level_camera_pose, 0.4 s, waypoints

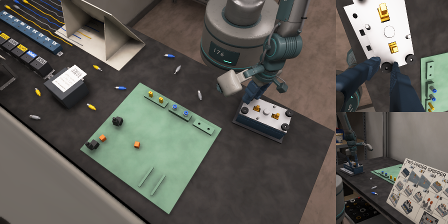R 283 728 460, -11 99 -7, -87 -13 -48, 30. Base. Camera 810, -1 87 49, 100 1 0
R571682365489599493413487452030 B500500500

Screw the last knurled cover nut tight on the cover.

R572680363496599487464486408030 B501500500
